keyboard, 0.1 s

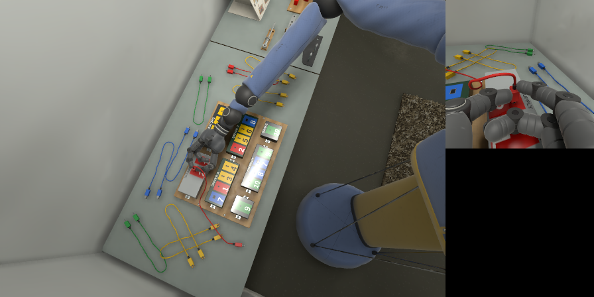R -175 1065 286, -62 44 -65, -73 -2 68, 0, tips 0 -23 167, 15 4 172, -15 -26 118. Base. Camera 2005, -5 95 32, 100 5 0

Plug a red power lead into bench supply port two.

-
